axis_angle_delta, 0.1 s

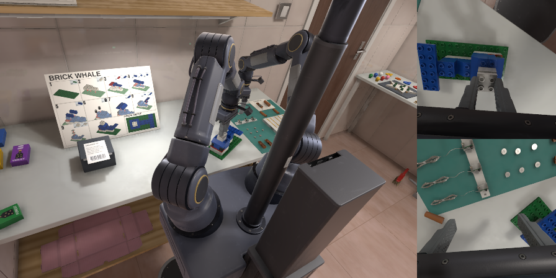R 541 -330 922, 0 0 -100, -97 23 0, 97. L 387 -153 914, 0 0 -100, -45 89 0, 25. Base. Camera -280 375 1551, 64 -44 -63, -47 -87 13

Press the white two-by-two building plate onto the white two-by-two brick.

left position: 0.0 0.0 -0.5; gripper: 1.1
base: 0.0 0.0 0.0
